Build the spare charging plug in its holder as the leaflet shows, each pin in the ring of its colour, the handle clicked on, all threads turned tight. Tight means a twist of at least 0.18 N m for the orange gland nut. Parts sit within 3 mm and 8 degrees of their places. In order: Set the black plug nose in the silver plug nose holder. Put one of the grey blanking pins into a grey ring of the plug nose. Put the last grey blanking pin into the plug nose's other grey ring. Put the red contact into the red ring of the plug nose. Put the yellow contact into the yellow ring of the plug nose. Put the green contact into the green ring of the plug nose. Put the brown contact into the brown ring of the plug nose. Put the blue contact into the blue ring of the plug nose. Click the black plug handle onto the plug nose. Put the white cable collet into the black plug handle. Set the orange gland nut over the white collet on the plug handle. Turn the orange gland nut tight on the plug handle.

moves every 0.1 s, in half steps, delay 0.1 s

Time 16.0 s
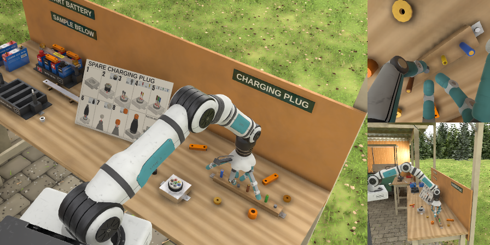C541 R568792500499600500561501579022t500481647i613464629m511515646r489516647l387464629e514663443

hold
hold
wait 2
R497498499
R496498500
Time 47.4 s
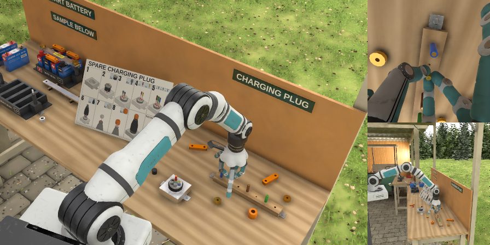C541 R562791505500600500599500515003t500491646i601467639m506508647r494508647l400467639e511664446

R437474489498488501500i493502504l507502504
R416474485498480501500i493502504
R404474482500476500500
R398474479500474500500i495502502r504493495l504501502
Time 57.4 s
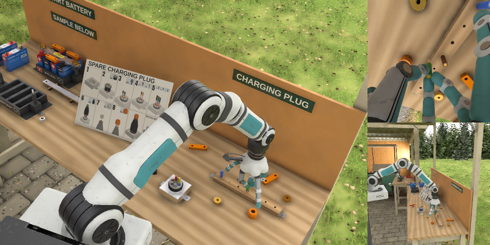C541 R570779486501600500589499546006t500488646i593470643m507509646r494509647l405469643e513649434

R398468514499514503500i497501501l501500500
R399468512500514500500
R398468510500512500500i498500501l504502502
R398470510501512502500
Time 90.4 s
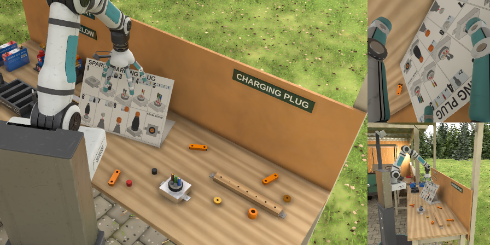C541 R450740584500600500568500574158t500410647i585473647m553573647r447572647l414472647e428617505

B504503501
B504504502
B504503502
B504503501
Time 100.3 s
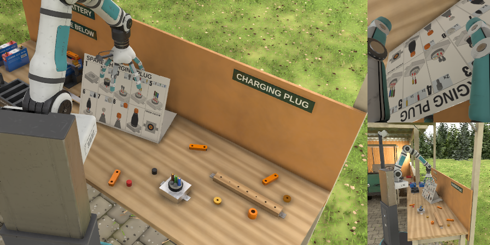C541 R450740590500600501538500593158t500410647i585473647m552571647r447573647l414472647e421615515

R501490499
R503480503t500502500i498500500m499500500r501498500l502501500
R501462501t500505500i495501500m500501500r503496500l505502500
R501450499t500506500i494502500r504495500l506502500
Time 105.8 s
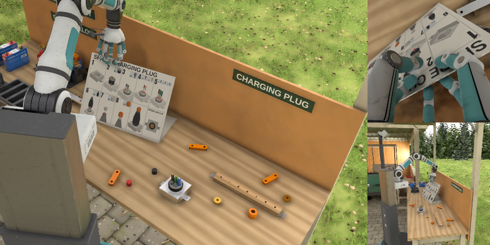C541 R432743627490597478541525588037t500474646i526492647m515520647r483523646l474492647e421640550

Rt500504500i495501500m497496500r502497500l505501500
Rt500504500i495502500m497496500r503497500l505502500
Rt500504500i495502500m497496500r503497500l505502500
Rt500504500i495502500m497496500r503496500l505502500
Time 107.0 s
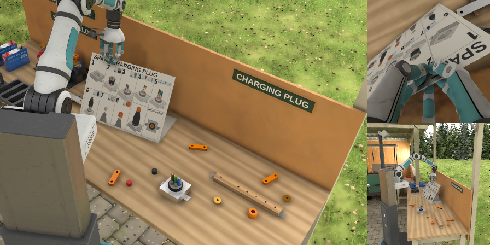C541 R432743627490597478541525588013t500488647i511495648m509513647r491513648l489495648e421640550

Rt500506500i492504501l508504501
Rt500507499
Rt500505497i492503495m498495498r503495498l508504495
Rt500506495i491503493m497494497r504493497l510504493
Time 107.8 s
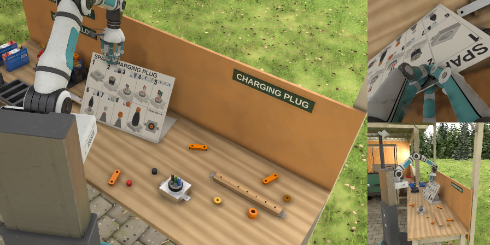C541 R432743626489597478541525588012t500489647i509497649m508514647r492514647l491497649e421639549

R507500479i492503495
R507500473500498500500
R507500473t500504497i492504496l507504496
R507500473i493504496
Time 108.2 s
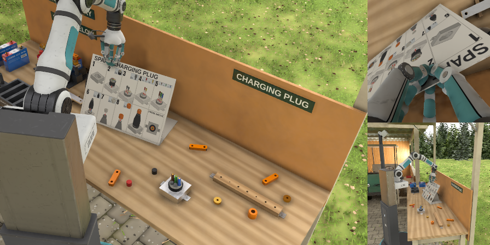C541 R433743622490597478540525588012t500489647i509497649m508514647r492514647l492497649e421636547

R508500472
R508500472
R507500473l506504496
R507500476500498500500t500504498
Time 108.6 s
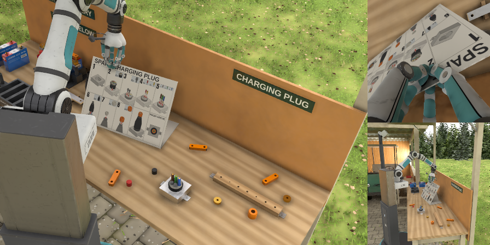C541 R435743617490597478540525588013t500489647i509497649m508514647r492514647l492497649e421633543

R505500480l506505496
R505500486
R504500490
Rt500503498i494504496
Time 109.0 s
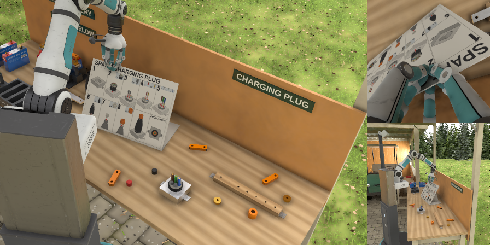C541 R435743614490597477539525589013t500489647i509498649m508514647r492514647l491497649e421632542

Rl506505496
hold
Ri494505496
Rt500502498i495504497m498495497r502494497l504505497
Rt500493500i505501499m503500499r497500499l494502499
Rt500482500i518497499m508508499r492508499l481498499
Rt500478500i523495499m510511500r489511500l476496499
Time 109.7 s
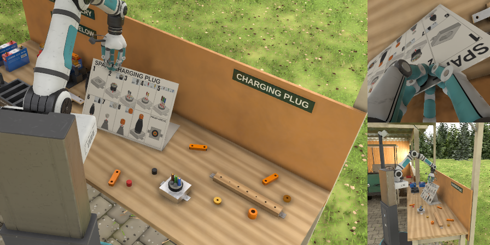C541 R435743614490597477539525589022t500481646i513497647m510516646r490516646l487497647e421632542

Rt500485500i521494499m509511500r490511500l477494499
Ri511496500m505506501r495506501l488495500
Rt500499500i504498500r498503500l496497500
Ri500499500l501499500
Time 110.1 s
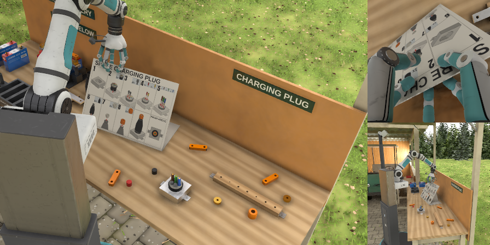C541 R435743614490597478539525589049t500466646i532492647m519526647r481526647l467491647e421632542

R501492499
R501478499t500501500i499499500
R500464497l501499500
R500454497l501499500
R499456507t500497501i503498500m502503500r498503500l498498500
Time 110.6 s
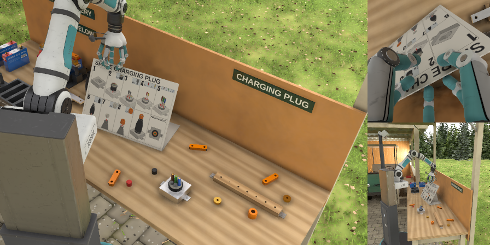C541 R435740614490597478539525589049t500467646i531491647m519526647r481526646l468491647e421630540

R495468531500498500500t500493501i506497500m504506500r496506500l494497500
R486480557503494500500t500490500i509496500m506508500r494508500l491496500
R475490579508486500500t500490500i510497500m506509500r494509500l490496500
R467500591511480500500l493498500
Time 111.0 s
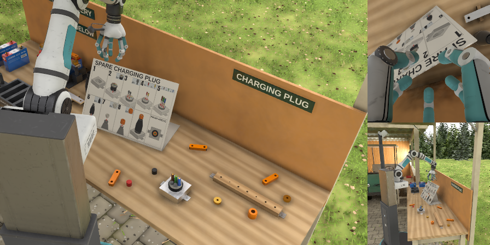C541 R433732623491597479536523590065t500459647i538487647m523532647r476533647l462487647e420634545

R459512591511478500500
R453526585514476500500r499501500
R449542576514476500500
R443554561513476498500
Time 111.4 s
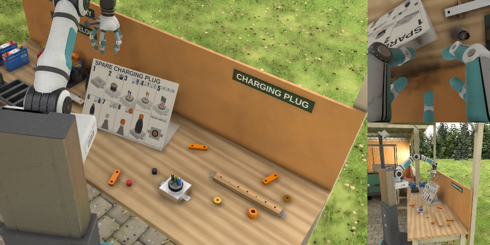C541 R424736643494599486520515597075t500454647i543486647m527537647r473537647l457486647e415647556

R438566546514476497500
R437574528514476497500
R439582505513476498500
R446582489511476497500
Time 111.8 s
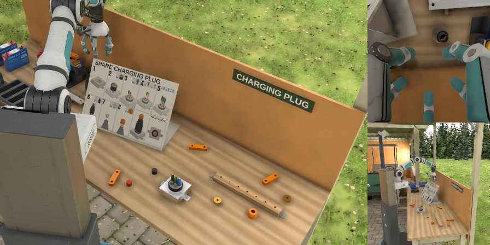C541 R410751652498600494502506600075t500454647i543486647m527537647r473537647l456486647e409653560

R462576479508480497500
R474562478507488499500
R487544482506494500500
R496524487
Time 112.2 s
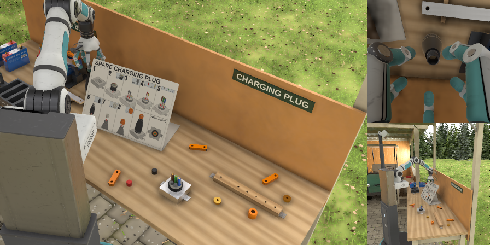C541 R402767649500600499490501599075t500454647i543486647m527537647r473537647l456486647e405654560

R499508493
R500500494500500500500
hold
hold
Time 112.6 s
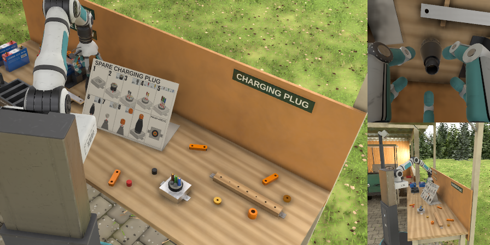C541 R402769648500600500489500599075t500454647i543486647m527537647r473537647l456486647e405654560

hold
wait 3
R499506504
R496516510
R497524506
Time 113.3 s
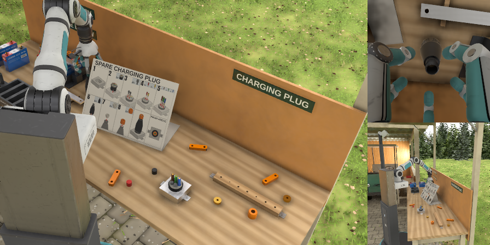C541 R401770649500600500489500599075t500454647i543486647m527537647r473537647l456486647e404656562

R500528500
R501536496
R501546496
R501556499
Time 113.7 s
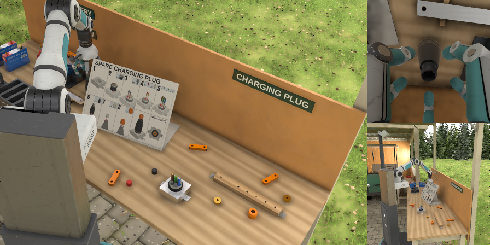C541 R401778649500600500489500599075t500454647i543486647m527537647r473537647l456486647e404661564

R501562499
R501562499
R503554497
R503536497
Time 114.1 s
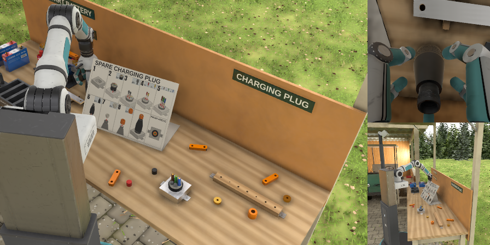C541 R401792650500600500489500599075t500454647i543486647m527537647r473537647l456486647e404670567

R501520496
R500508497
hold
hold
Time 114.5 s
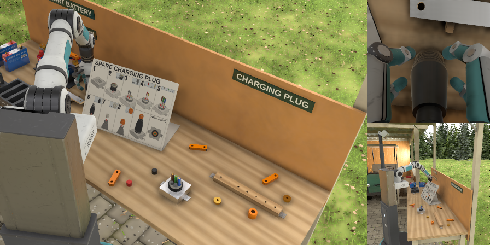C541 R401796649500600500489500599075t500454647i543486647m527537647r473537647l456486647e404672568

hold
Rt500504500i496501500m498496500r502497500l504501500
Rt500506500i495501500m497495500r503496500l505502500
Ri495502500m497495500r503496500l505502500
Rt500506500i495502500m496495500r503496500l505502500
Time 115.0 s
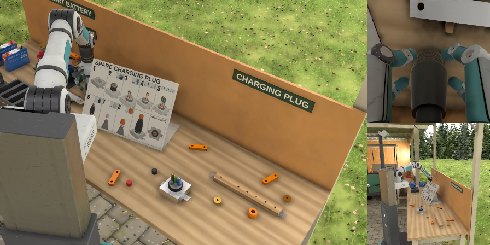C541 R401796650500600500489500599066t500460647i539487647m524533647r476534647l461488647e404672568

Rt500506500i495502500m497495500r503496500l506501500
Rt500506500i494501500m496495500r503496500l506501500
Rt500506500i494501500m496495500r503496500l506502500
Rt500501500i494502500m499499500r503496500l506502500
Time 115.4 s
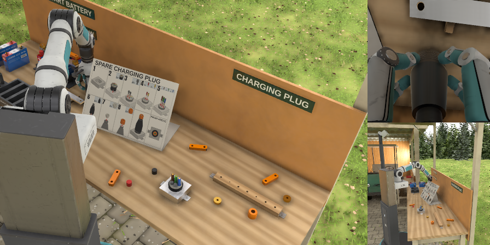C541 R401796650500600500489500599055t500466647i533489647m521529648r479530647l466489647e404672568

Rt500506498i493502497m495493497r504495498l507502497
Rt500516493i480507490m486481489r512483491l521507490
Rt500525488i468510482m479471481r519473483l532511482
Rt500527486i465511479m477468478r521470480l536512478
R503490497
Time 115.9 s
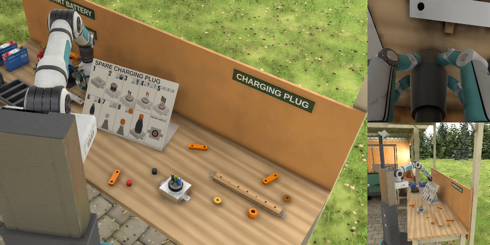C541 R401796650500600500489500599051t500468646i531490646m520528646r480528646l468489646e404672568

R503478497m478469479
R490472490
R471472475
R453466457
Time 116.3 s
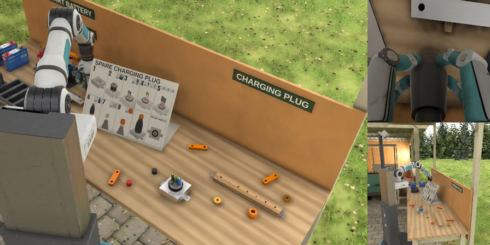C541 R400793649500600500489500599051t500468646i531490646m519527646r480528646l468489646e404669567

R440460438
R438454423
R447454414
R462456407
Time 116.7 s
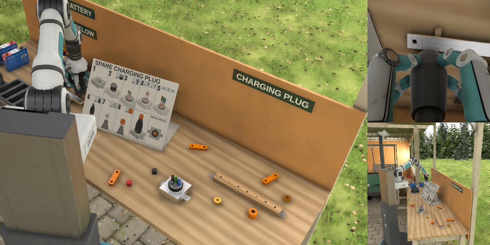C541 R387784635500600501489500599051t500468646i531490646m519527646r480528646l468489646e396650558

R479460401
R497462397
R517466397
R534472399
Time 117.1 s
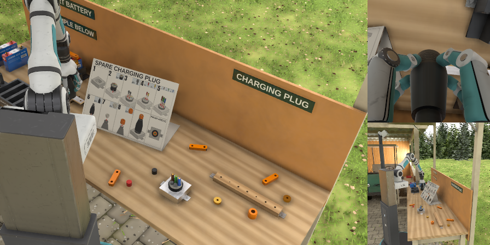C541 R383776613500600501489499599051t500468646i531490646m519527646r480528646l468489646e396634545

R550478403
R561482409
R568486413
R575488417
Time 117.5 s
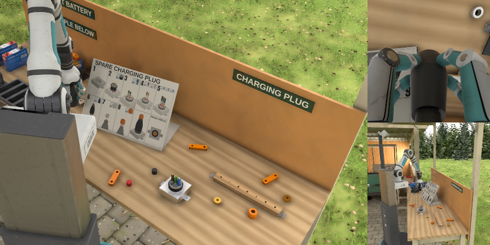C541 R394772593500600501489499599051t500468646i531490646m519527646r480528646l468489646e402624534

R580492421
R583494424
R584494428i467511480r520470480l535513478
R587496431
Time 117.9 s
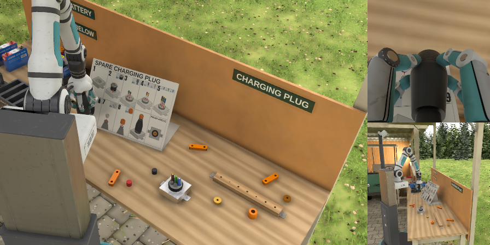C541 R411770577500600500489500599051t500468646i531490646m519527646r480528646l468489646e410618525

R590498431
R591498432
R590498434
R591498435
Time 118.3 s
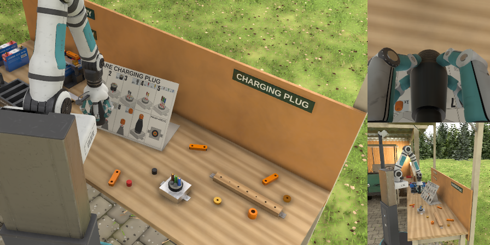C541 R430770562499600500489500599051t500468646i531490646m519527646r480528646l468489646e419616518

R591498435
R591498435
R591500435
R591500435
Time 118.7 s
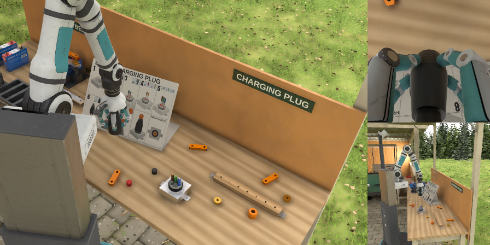C541 R449770548499600500489499599051t500468646i531490646m519527646r480528646l468489646e428615512

R593498434
R591496432
R588496433
R585498430
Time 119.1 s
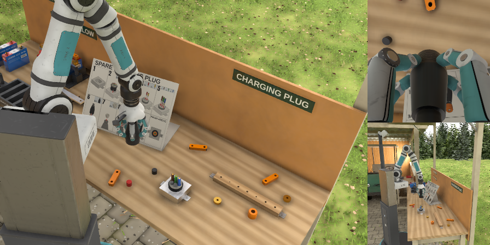C541 R468770534499600501489499599051t500468646i531490646m519527646r480528646l468489646e436615505

R584496426
R581496423
R578496420
R577496419
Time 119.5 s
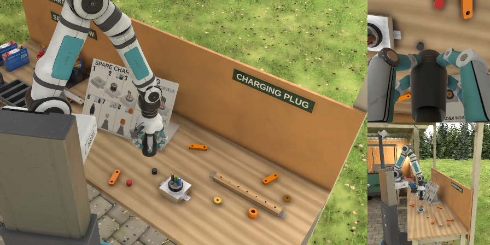C541 R484769520500600501489499599051t500468646i531490646m519527646r480528646l468490646e442616499

R575498417
R571504424
R570508437
R557510456
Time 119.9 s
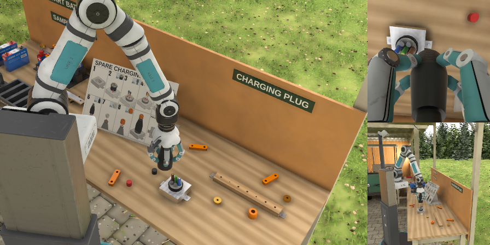C541 R501770501500600501489499599051t500468646i531490646m519527646r480528646l468490646e452620490

R541510473
R524506487
R510500496
Rm479469479r520469479l534514478
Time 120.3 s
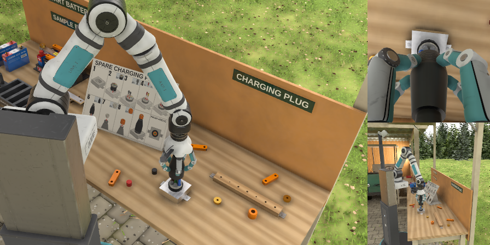C541 R509772495500600500489500599051t500468646i531490646m519527646r480528646l468490646e456622489

hold
hold
hold
hold
R496500504
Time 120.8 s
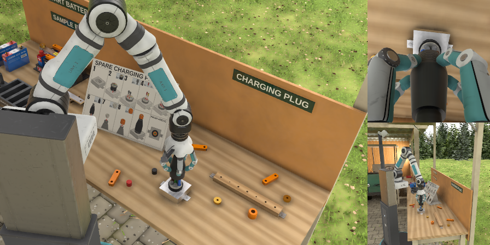C541 R509772495500600500489500599051t500468646i531490646m520527646r480528646l468490646e456622489

hold
hold
hold
R496504496
R494510494
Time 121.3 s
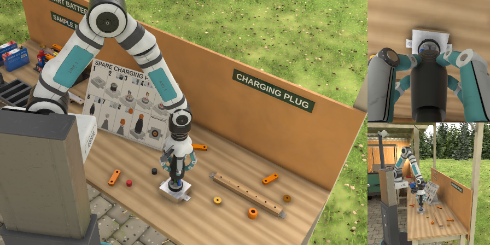C541 R509772496500600500489500599051t500468646i531490646m520527646r480528646l468490646e457623489

R496516496
R499520499
R500526500
R497532500
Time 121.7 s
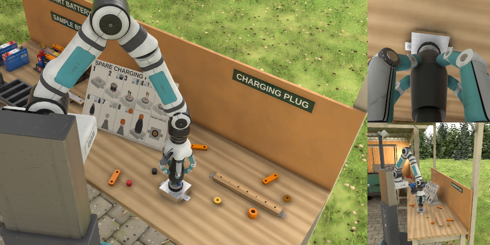C541 R509776495500600500489500599051t500468646i531490646m520527646r480528646l468490646e460625489

R497534500
R499534501
R500524500
R499514499
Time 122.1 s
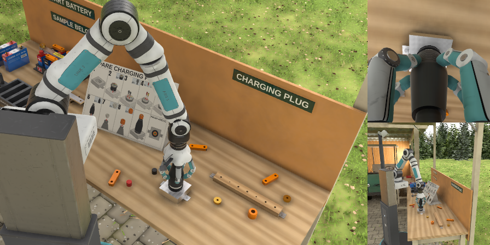C541 R508784495500600500489500599051t500468646i531490646m520527646r480528646l468490646e466630490

hold
R497500500
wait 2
R499506501
R497514500
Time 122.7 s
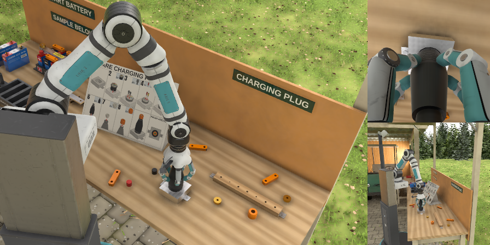C541 R508785495500600500489500599051t500468646i531490646m520527646r480528646l468490646e466630490

R497518500
R497524500i466511480m478469479r520471481l535511480
R497528500
R497532500
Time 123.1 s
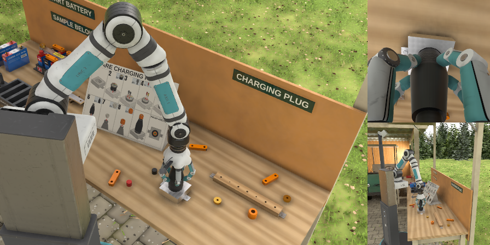C541 R509786495501600500489500599050t500468646i531490646m520527646r480528645l469490646e467630490

R497532500
hold
R497524500
R497514500
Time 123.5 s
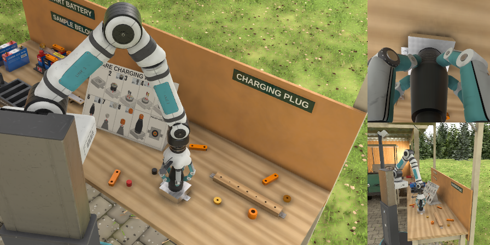C541 R509786495501600500489500599050t500468646i531490645m520527646r481528645l469490646e467631490

R497506500
R497498500
R497494500
R497490500
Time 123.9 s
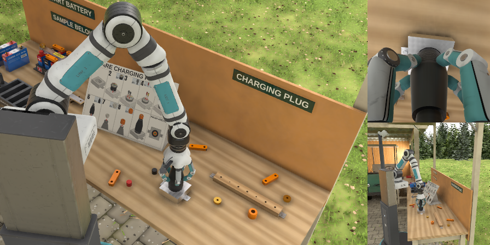C541 R508785495500600500489500599050t500468646i531490646m520527646r480528646l468490646e466630490

hold
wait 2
R500498500
R500500500
R497502500
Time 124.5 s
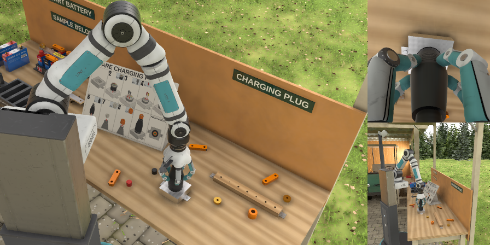C541 R509784495500600500489500599050t500468646i531490646m520527646r480528646l468490646e466630490

R497504500
hold
hold
hold
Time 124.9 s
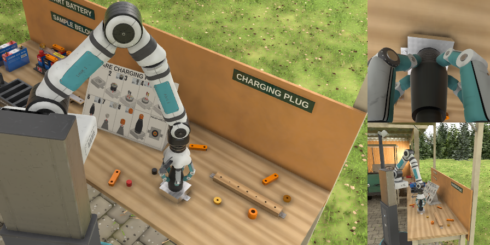C541 R508785495500600500489500599053t500467646i532490646m521528647r480529646l468489646e466630490

hold
Rt500517492i476507488m485479488r514480489l524508488
Rt500504498i494502498m496494498r504495498l506502498
Rt500499500i500500501m500500501r500500501l500500501
Ri500501500m500501500r500501500l499500500
Ri500500499
Rt500500499i500500499m500500499r500500499l500500499
Rt500497499i503499499m502502499r498502499l497499499
Rt500492500i507498500m504506500r495506500l493498500
Rt500491500i509497500m505507499r494507500l492497500
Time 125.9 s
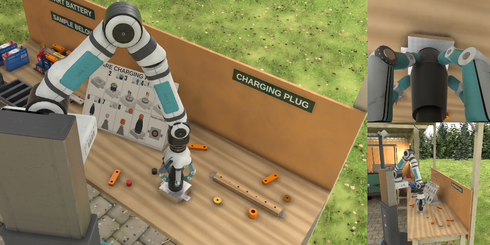C541 R508785495500600500489500599061t500462646i536488646m523532646r477533646l463488646e466630490

Rt500494501i506498501m503504500r496504501
Rr499501500l498499500
Rr500499500
R500494500t500502500i498501500m499499500l502501500
R500478500t500505500i494502500m497496500r503496500l505502500
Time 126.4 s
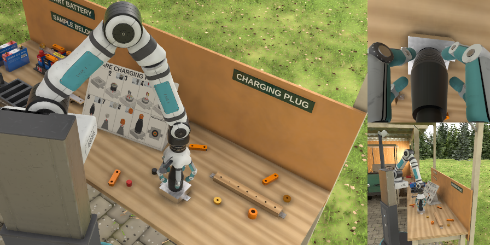C541 R508785495500600500489500599072t500456647i542487647m526536646r474536646l458486646e466630490

R497456500t500508500i491503500m495493500r505493500l508503500
R497428500t500510500i490503500m494491500r506491500l510503500
R497410500t500511500i489503500m493491500r506491500l511504500
R496410501t500505500i495502500m494492500r506492500l504501500
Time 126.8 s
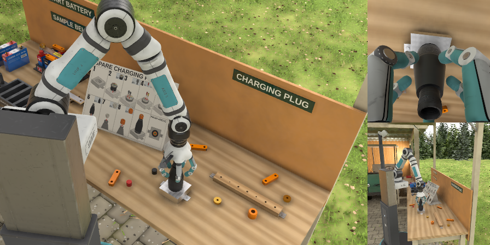C541 R509773495500600500489500599053t500466647i533490647m521528646r479529646l467489646e455622488

R490424507t500505500i495502500m497496500r503497500l504501500
R478444523m498497500r503497500l503501500
R459462541t500505498i492502497m497495498r503496498l507502498
R440480561t500501500i499500500m500500501r499500500l500501500
